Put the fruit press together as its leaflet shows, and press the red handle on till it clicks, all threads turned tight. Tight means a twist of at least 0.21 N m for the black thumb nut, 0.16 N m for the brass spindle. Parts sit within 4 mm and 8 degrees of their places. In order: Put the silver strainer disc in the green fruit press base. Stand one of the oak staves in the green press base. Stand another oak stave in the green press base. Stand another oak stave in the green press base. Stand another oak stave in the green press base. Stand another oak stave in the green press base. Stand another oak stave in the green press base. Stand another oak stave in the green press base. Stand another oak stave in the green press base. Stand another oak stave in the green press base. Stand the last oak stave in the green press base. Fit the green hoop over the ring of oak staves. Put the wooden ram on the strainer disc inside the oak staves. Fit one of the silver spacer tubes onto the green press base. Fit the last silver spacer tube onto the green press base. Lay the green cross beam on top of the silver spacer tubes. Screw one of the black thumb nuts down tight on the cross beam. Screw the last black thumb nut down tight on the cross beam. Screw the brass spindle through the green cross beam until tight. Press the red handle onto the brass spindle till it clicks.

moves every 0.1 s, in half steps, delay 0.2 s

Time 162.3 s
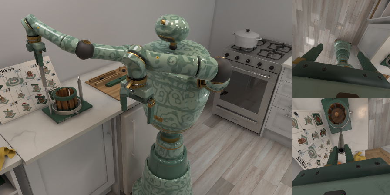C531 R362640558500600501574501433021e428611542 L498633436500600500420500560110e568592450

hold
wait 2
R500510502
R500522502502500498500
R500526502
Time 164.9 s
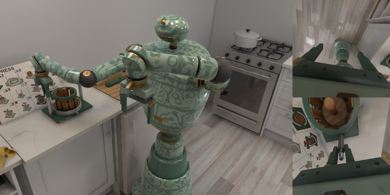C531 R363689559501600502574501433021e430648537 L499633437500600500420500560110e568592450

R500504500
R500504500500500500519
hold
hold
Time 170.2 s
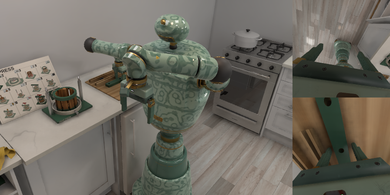C531 R454722675500600500576500435064e419633621 L498633437500600500420500560110e568592450

R500500500500500500460
hold
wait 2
R500498502500500500461
hold
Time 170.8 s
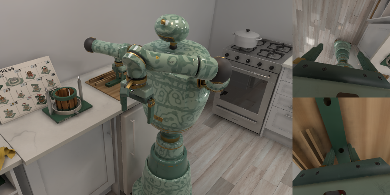C531 R454722675500600500576500435040e419633621 L498633437500600500420500560110e568592450

R502498500
hold
hold
hold
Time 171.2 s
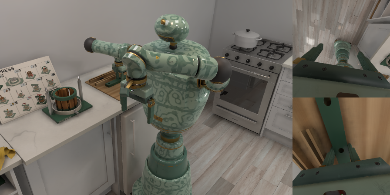C531 R454722675501600500576500435040e419633621 L498633437500600500420500560110e568592450

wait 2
R500478500
R496454496
R483430485
R467414469
R448418454
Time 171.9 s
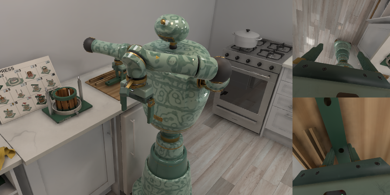C531 R452713674500600500576500435040e417631616 L498633437500600500420500560110e568592450

R435432443
R431440437500500500500
R429444435
R429448431
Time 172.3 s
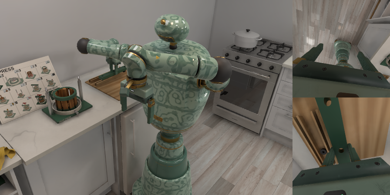C531 R441699664501600501576500434040e412627596 L498633437500600500420500560110e568592450

R431450429
R431450429
R431450427
R433454423
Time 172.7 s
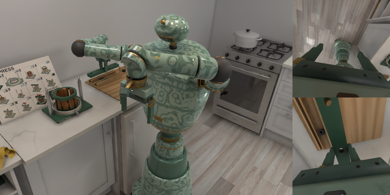C531 R423687647501600501575500434040e412623575 L498633437500600500420500560110e568592450

R434456421
R436458419
R440460417
R442464414
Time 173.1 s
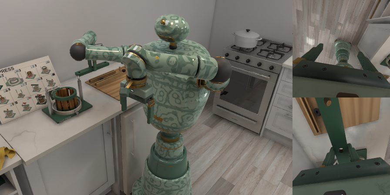C531 R410679632501600501575500434040e417621557 L498633437500600500420500560110e568592450

R444466410498502500500
R448470404
R452474402
R454478402
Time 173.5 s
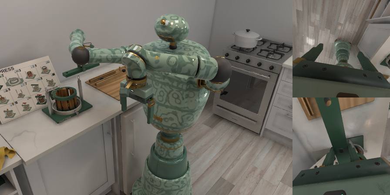C531 R396672610501600501574500433040e425622543 L498633437500600500420500560110e568592450

R454478402
R454480402e532504463
R458488410e527506471
R471506435e515518481
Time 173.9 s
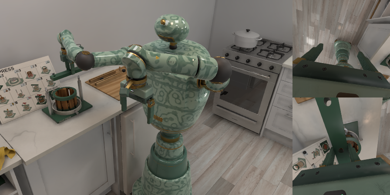C531 R386668591501600501574500433040e432623534 L498633436500600500420500560110e568592450

R484520465e509522488
R493514486
hold
hold
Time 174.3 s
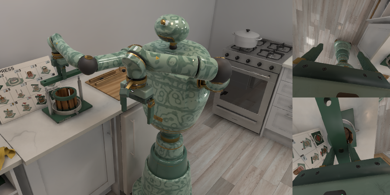C531 R380671579501600501575500434040e434627531 L498633436500600500420500560110e568592450

hold
R502508500
R502520500500502500500
R502524500
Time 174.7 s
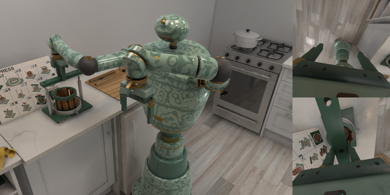C531 R381671579500600501575500434040e434628531 L498633436500600500420500560110e568592450

R502524500
R502524502
R502520502
R502510502
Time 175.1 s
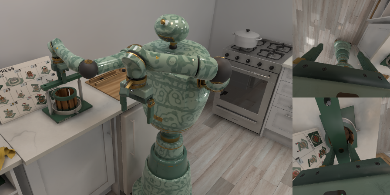C531 R381679579501600501574500433040e434634531 L498633436500600500420500560110e568592450

hold
hold
R502496500
R502500500
R502510500
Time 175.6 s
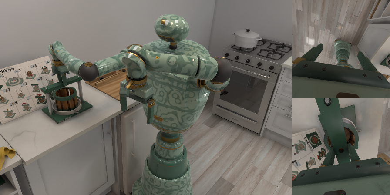C531 R381681579501600501574500433040e434635531 L498633436500600500420500560110e568592450

R502518500
R502512502
hold
R502500502
